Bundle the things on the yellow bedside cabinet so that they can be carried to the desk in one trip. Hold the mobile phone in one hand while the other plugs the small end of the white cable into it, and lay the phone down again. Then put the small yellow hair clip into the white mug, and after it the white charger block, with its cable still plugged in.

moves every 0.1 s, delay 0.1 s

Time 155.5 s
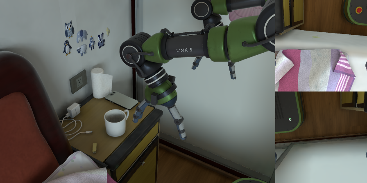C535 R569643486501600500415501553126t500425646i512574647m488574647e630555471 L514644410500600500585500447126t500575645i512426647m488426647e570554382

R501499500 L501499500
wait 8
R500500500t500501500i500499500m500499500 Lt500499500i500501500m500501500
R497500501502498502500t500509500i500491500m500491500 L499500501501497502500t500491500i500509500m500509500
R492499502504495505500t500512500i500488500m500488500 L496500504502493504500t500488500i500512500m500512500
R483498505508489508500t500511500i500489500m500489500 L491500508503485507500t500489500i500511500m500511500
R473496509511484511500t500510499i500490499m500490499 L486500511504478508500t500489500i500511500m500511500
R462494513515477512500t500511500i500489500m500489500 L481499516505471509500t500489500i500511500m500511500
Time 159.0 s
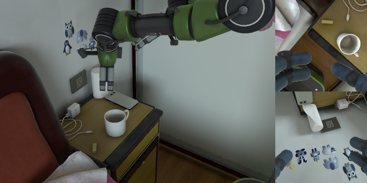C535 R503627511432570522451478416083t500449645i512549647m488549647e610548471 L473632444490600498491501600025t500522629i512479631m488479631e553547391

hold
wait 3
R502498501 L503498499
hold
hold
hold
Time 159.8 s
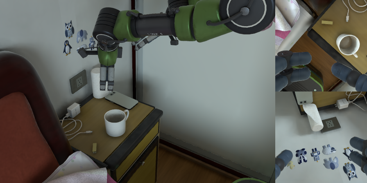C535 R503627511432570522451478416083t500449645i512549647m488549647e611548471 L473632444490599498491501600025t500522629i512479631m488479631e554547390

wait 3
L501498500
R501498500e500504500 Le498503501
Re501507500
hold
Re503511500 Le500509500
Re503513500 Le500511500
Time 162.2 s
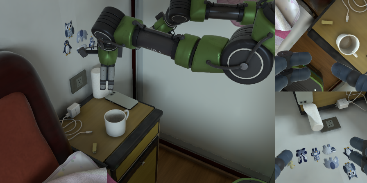C535 R503627511432570522450478416083t500449645i512549647m488549647e618577470 L473631444490599498491501600025t500522629i512479631m488479631e558576388

Re498525500 Le496524502
Re498525501 Le495524502
Re497525501 Le495524503
Re496525501 Le494524503
Re496525501 Le494523503
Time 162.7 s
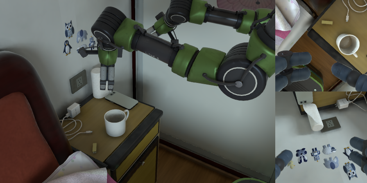C535 R503627511432570522450478416083t500449645i512549647m488549647e618588470 L473631444490599498491501600025t500522629i512479631m488479631e557586388

Re495524501 Le493523503
Re495524501 Le493522504
Re494524501 Le493522504
Re494524501 Le492522504
Re493524501 Le492522504
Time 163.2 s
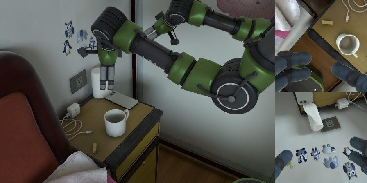C535 R503627511432570522450478416083t500449645i512549647m488549647e617599470 L473631444490599498491501600025t500522629i512479631m488479631e556596389

Re493524501 Le491522505
Re492524501 Le491522505
Re491523502 Le490522505
Re491523502 Le490521505
Re491522502 Le490520505
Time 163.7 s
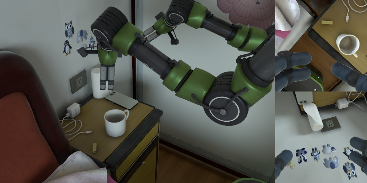C535 R503627511432570522450478416083t500449645i512549647m488549647e614609471 L473631444490599498491501600025t500522629i512479631m488479631e553606391

Re490522502 Le490520505
Re490522502 L501500499e489520505
Re489522502 Le489520506
Re489522502 Le488519506
Re488521502 L501500500e488519506
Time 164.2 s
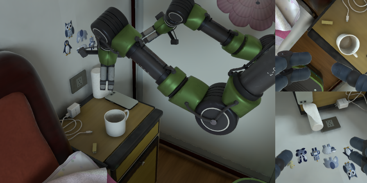C535 R503627511432570522450478416083t500449645i512549647m488549647e611619471 L473631444490599498491501600025t500522629i512479631m488479631e549615393

Re489518502 Le489516506
R501500500e490516502 Le490514505
Re491513502 Le491511505
Re492512502 Le492510504
R501500500e493510501 Le493509504
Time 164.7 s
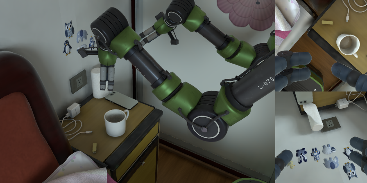C535 R503627511432570522450478416083t500449645i512549647m488549647e607627472 L473631444490599498491501600025t500522629i512479631m488479631e545623395

Re494509501 Le494508504
Re494508501 Le494507503
hold
Re496505501 L501500500e496504503
Le496503502
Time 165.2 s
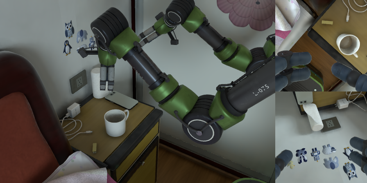C535 R503627511432570522450478416083t500449645i512549647m488549647e605631472 L473631444490599498491501600025t500522629i512479631m488479631e543626396

hold
hold
hold
R496500502500499497500 L496498504499500499500
R490501504499498493500 L490497509498500498500
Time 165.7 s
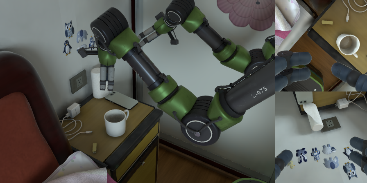C535 R503627511432570522450478416083t500449645i512549647m488549647e604632473 L473631444490599498491501600025t500522629i512479631m488479631e542627396

R481501508498498486500 L479494519497500496500
R473501511496497479500 L469491527496500494500
R466499514495496472500 L458488536495500492500
R463498515493496468500 L453486541495500491500
R468495512492497468500 L455486539495500492500
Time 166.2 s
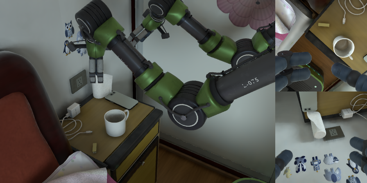C535 R495628515449584517450486415083t500449645i512549647m488549647e589621476 L464629452497600493491507599025t500522629i512479631m488479631e532617403

R475492509492499470500 L462487533496500493500
R485490505492501473500 L471489526497500495500
R492488503492503477500 L479491519498500497500
R500489500493505483500 L487494512
R505490499495506489500 L494496506
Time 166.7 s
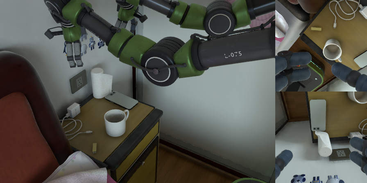C535 R485626518489599505447498415083t500449645i512549647m488549647e565588483 L448625466508599486492514599025t500522629i512479631m488479631e517591414

R506493498497505494500
R505496498 L501498501
hold
L502499500500500500500
hold
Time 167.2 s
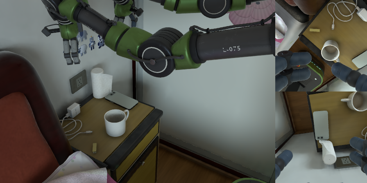C535 R486623518500600501442500419083t500449645i512549647m488549647e561576484 L446624467508599486492514599025t500522629i512479631m488479631e516587415

hold
hold
hold
R503499500
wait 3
R503501499 L502501500
R503505499e499503501 L502505500e498502501
R503510499e499508501 L502510500e498508501
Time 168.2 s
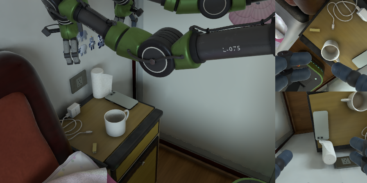C535 R486623518499600501442500418083t500449645i512549647m488549647e561576484 L446624467508599486492514599025t500522629i512479631m488479631e516587415

R502516500e499514501 L501516500e498515501
R502522500e499519501 L501522500e498520501
R502528500e499523501 L501528499e499524500
R503533500e499525501 L502533499e500526500
R503530500e499523501 L502530499e499524500
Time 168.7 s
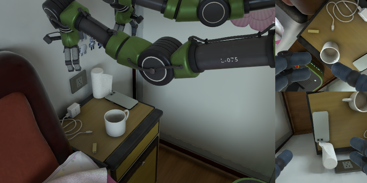C535 R486631517499600501442500418083t500449645i512549647m488549647e561584484 L446632467508599486492514599025t500522629i512479631m488479631e516595415

R502527500e499521501 L502527500e499522501
R502524500e499520501 L501524500e499522501
R502525500e499521501 L502525500e499523501
R502524500e499522501 L501524500e499522501
R502525500e499523501 L502525500e499523501
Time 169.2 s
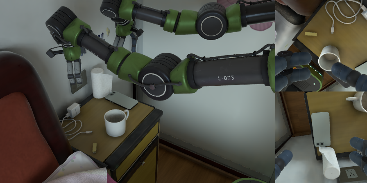C535 R486644517499600501442500418083t500449645i512549647m488549647e561596484 L446644467508599486492514599025t500522629i512479631m488479631e516606415

R502526500e499523501 L501525500e499523501
R503527500e499524501 L502527500e499524501
R502526499e499523501 L501525500e499523501
R502525499e499523501 L502525499e499524501
R502525499e499523501 L502525499e499524501
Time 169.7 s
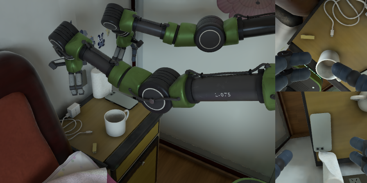C535 R486655518499600501442500418083t500449645i512549647m488549647e561607484 L446656467508599486492514599025t500522629i512479631m488479631e516618415

R502525500e499522501 L502525499e499524500
R502526500e499523501 L501526500e499523501
R502526500e499523501 L501526500e499523501
R502525500e499523501 L501525500e499523501
R502525500e499523501 L501525500e499524501
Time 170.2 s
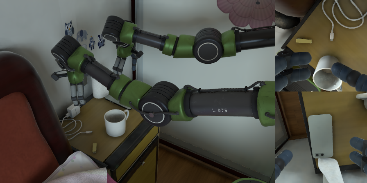C535 R486666517499600501442500418083t500449645i512549647m488549647e561618484 L446667467508599486492514599025t500522629i512479631m488479631e516629415

R502525500e499524501 L502525500e499524501
R503523500e499524501 L502523500e499523501
R502519500e499521501 L502518500e498520501
R502512500e499513501 L501512500e498513501
hold
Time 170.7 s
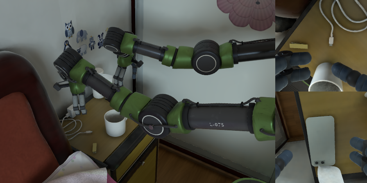C535 R486677517499600501442500418083t500449645i512549647m488549647e561630484 L446677467508599486492515599025t500522629i512479631m488479631e516640415

hold
hold
hold
hold
R501500501 L500500502
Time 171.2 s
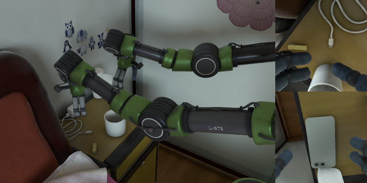C535 R486678517499600501442500418083t500449645i512549647m488549647e561632484 L446679467508599486492514599025t500522629i512479631m488479631e515642415

R500500502500501500500 L500500505500501500500
R500499503 L499499507
R500499503500502500500 L499499507501502501500
L499499505
hold
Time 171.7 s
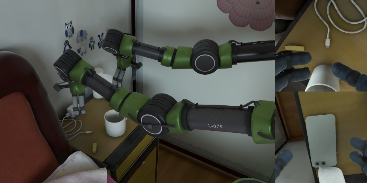C535 R485678519500600501441500419083t500449645i512549647m488549647e560629485 L445679470508599486494514599025t500522629i512479631m488479631e515640416

L501499500500500500500
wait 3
R502502499 L501501500
R502507499e500505501 L501507500e499504501
R502516500e500515501 L501516500e499513501
R502525500e500524501 L502525500e499523501
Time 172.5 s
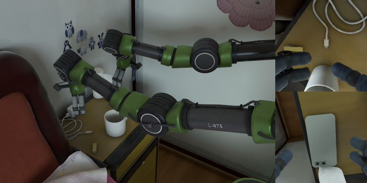C535 R485679519500600501440500420083t500449645i512549647m488549647e560628485 L445680470508599487494514599025t500522629i512479631m488479631e515639417

R502532500e500527501 L501531500e500527500
R502534500e500527501 L501534500e500528500
R503532499e500527501 L501533499e500528500
R503529500e500526501 L502529499e500526500
R502526500e500524501 L502526499e499524500
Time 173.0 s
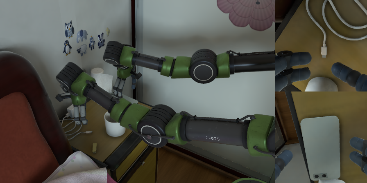C535 R485692519500600501441500420083t500449645i512549647m488549647e560640485 L445693470508599487494514599025t500522629i512479631m488479631e515651417

R502522500e499523501 L502522500e499522501
R502515499e499519501 L501515500e498518501
Re499510501 Le499508501
hold
R502499500
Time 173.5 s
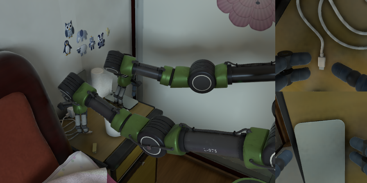C535 R485701519500600501441500420083t500449645i512549647m488549647e560650485 L445702470508599487494514599025t500522629i512479631m488479631e515661417

hold
hold
hold
hold
R502502500499500501500
R502506500
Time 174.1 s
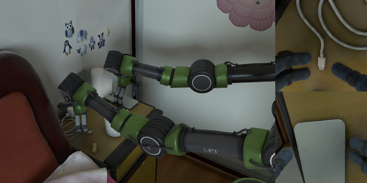C535 R485701519500600501441500420083t500449645i512549647m488549647e560649485 L445702470508599487494514599025t500522629i512479631m488479631e515661417

R503507500
R503506500
R503504500
R502504500
R502503499
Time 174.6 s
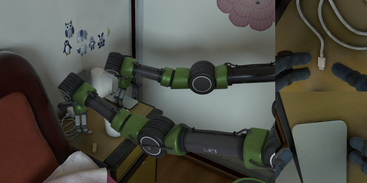C535 R485703519499600500441499420083t500449645i512549647m488549647e560651485 L445702470508599487494514599025t500522629i512479631m488479631e515661417

R502503499
Ri500501499
Rt500504500i500498499m500498499
Rt500506501i500495500m500496500
Rt500506500i500494500m500495500
R503502500t500506500m500495500
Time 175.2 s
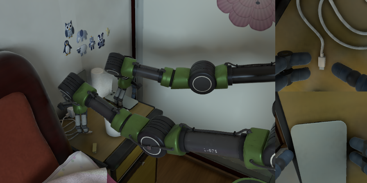C535 R485704518498600499441498420080t500452645i512548646m488548646e560651486 L445702470508599487494514599025t500522629i512479631m488479631e515661417

Rt500505500i500494500m500495500
Rt500501500m500495500
R503503500i500494500m500495500
Ri500494500m500495500
Rm500495500
Rm500495500
Ri500494500m500495500
R503502500m500499500
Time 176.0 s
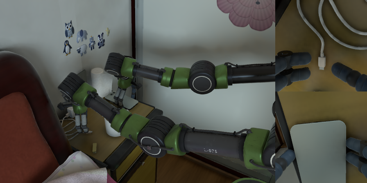C535 R485704518498600499441498420072t500453645i512543646m488543646e560651486 L445702470508599487494514599025t500522629i512479631m488479631e515661417

Ri500499500
R503503500t500506500i500497500m500496500
Rt500511499i500493500m500492500
Rt500514499i500490500m500489500
hold
Rt500514499i500490500
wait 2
R503502499t500517498i500488499m500488499 L502502500
R503501499t500526496i500482498m500481498 L502505499
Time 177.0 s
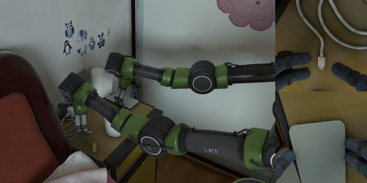C535 R485704519498600499441498420069t500455645i512541646m488541646e560651486 L445702470508599487494514599025t500522629i512479631m488479631e515661417

R502499499t500528495i500480497m500480497 L502509499500499500500
R502497499t500529495i500480497m500479497 L502511499
R502495499 L502510499
R502493498 L501507499
R502492498
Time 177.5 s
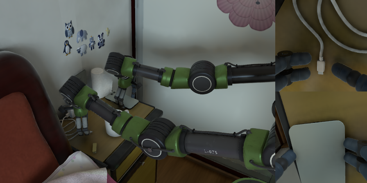C535 R485704519499600499441499420067t500456645i512540646m488540646e560651486 L445705470508599487493514599025t500522629i512479631m488479631e515663416

hold
R502496500
R502497500
hold
hold
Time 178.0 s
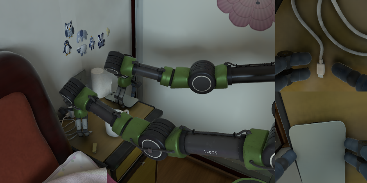C535 R485702518499600500441499420067t500456645i512540646m488540647e560650485 L445706470508599487493514599025t500522629i512479631m488479631e515664416

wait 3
L502502499
L503504499
L503505499
L502505499
hold
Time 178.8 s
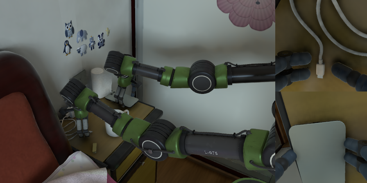C535 R485702519499600500441499420067t500456645i512540646m488540647e560650485 L446707470508599487493514599025t500522629i512479631m488479631e516665416

L502503499
R502499500 L502503499
Lt500502502
hold
Lt500498502i500505500m500505500
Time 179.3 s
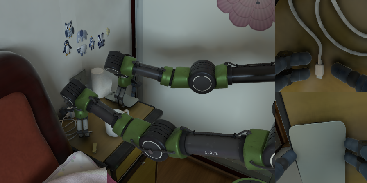C535 R485702519499600500441499420067t500456645i512540646m488540647e560650485 L446707470508599487493513599024t500521628i512479631m488479631e516665416

Lt500497502
L502504498t500496501i500505500m500505500
Lt500496501i500506500m500506500
L502503498t500496501i500506500m500506500
Lt500496501i500506500m500506500
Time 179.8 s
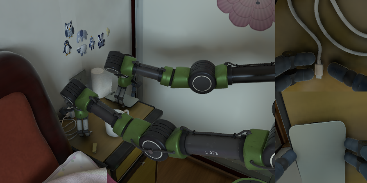C535 R485702519499600500441499420067t500456645i512540646m488540647e560650485 L446707470507599487493513599014t500516628i512485631m488485631e516665416

Lt500496501i500506499m500503499
Lt500496501i500506499m500499499
R502498500 Lt500501501i500505500
Li500505500m500499500
Li500506499
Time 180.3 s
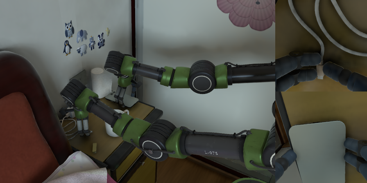C535 R485702519499600500441499420067t500456645i512540646m488540647e560650485 L446708470508599487493513599004t500511629i512492631m488488630e516665416

L502503498t500502501i500506499
Lt500501501i500502499
Lt500498500i500503498m500502499
Lt500497499i500503497m500503499
hold
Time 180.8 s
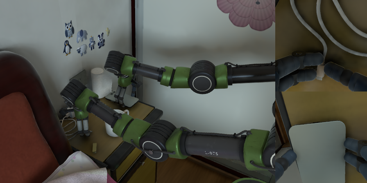C535 R485702519499600500441499420067t500456645i512540646m488540647e560651485 L446708470508599487493513599004t500512629i512494632m488488631e516665416

hold
hold
hold
L501499500
L501498499
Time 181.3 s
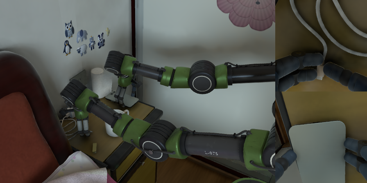C535 R485702519499600500441499420067t500456645i512540646m488540647e560651485 L446708470508599487493514599003t500511628i512494631m488488630e516665416

L502496499
L502493499
L502491500
L501490500
Li500504498
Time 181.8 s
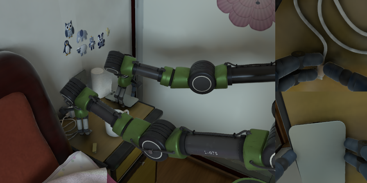C535 R485702519499600500441499420067t500456645i512540646m488540647e560651485 L446706470508599487493514599003t500511628i512494631m488489630e516665416

hold
hold
hold
L501497500t500496498i500505497m500503498
Lm500504498
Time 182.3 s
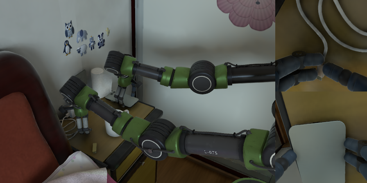C535 R485702519499600500441499420067t500456645i512540646m488540647e560651485 L446705470508599487493514599002t500511628i512495631m488489631e516664416

L502496500t500496498i500506497
L502496499t500496498i500506496m500505497
L502495499t500495498
L501495500i500507496m500506497
L501496500t500495497m500506496
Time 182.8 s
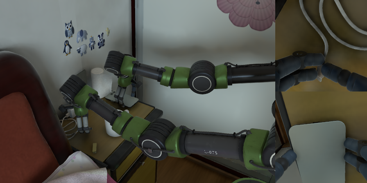C535 R485702519499600500441499420067t500456645i512540646m488540647e560651485 L446704470508599487493514599000t500509627i512495631m488489631e516664416

L501496500t500494497i500508495m500507496
L501496500
L501496500t500493496i500509494m500508495
hold
Lt500492496m500509495
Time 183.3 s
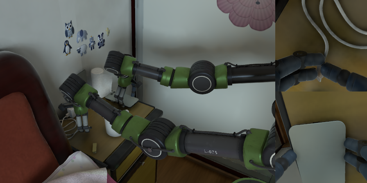C535 R485702519499600500441499420067t500456645i512540646m488540647e560651485 L446702470508599487493514599000t500508626i512496631m488489631e515663416

Li500510494
Li500510493m500510494
Lt500491495i500511493m500511493
hold
L501498500500502501500t500490494i500512492
L500498500499506502500m500512492
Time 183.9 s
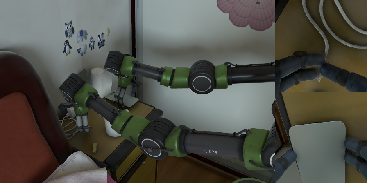C535 R485702519499600500441499420067t500456645i512540646m488540647e560651485 L446702470508599487493514599000t500507626i512496631m488489632e515663417

L499497501497512505500
L497496502495519507500t500489493i500513491m500513492
L496495503492527509500
L494494504490534511500
L493493504489538512500
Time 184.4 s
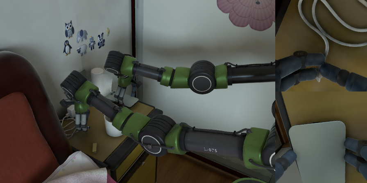C535 R485702519499600500441499420067t500456645i512540646m488540647e560651485 L444701470498598481512519598000t500507626i512496632m488489632e516661419

L492492504488539513500
L492493505488540513500
L492493506489540513500
L491493507490540514500
R502498500501499500500 L491493508491540514500
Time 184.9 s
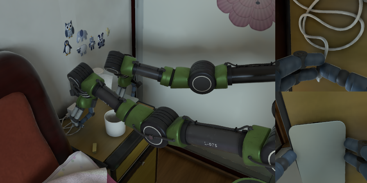C535 R485702519499600500441499420067t500456645i512540646m488540647e560651485 L440699472467591476556540572000t500507626i512496632m488489632e518658424

R503497501501498500500 L491493509491540515500
R503496501501497499500 L492493509492541515500
R503495502501496498500 L494493510493541516500
R503494503501495497500 L496492509494540516500
R504494503501494497500 L499490509493540517500
